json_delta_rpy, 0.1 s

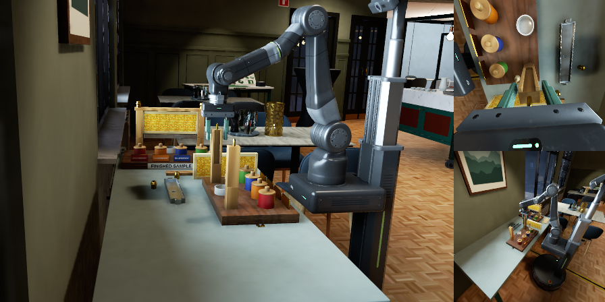R 499 -11 201, 0 0 -100, 100 -2 0, 52. Base. Camera 820 1559 503, -22 -95 -22, -98 21 4

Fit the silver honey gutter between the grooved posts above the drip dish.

{"arm": {"position": {"x": 0.9, "y": 0.4, "z": 16.2}}}
